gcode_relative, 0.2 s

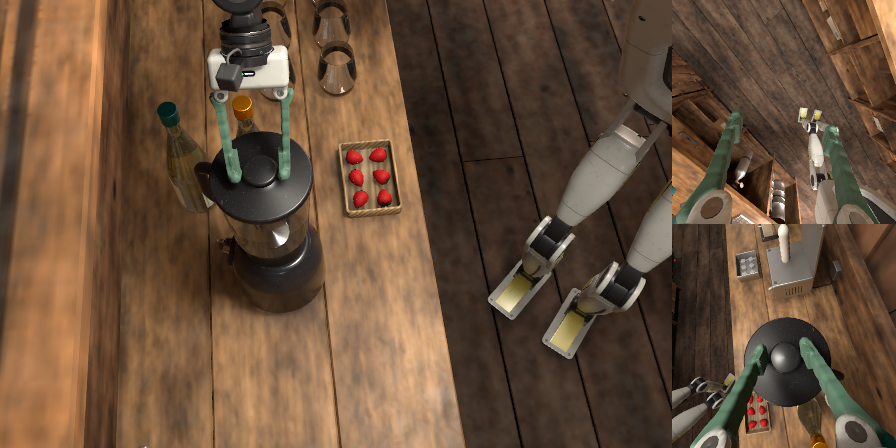R 681 -454 394, 42 39 -82, 68 -74 0, 50. L 471 440 433, 0 0 -100, 0 -100 0, 124. Camera 983 -73 1204, -34 -27 -90, -63 78 0

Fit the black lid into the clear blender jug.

T1 G91 G1 X-0.1 Y0.0 Z-4.6 A0.0 B0.0 C0.0 S40.2
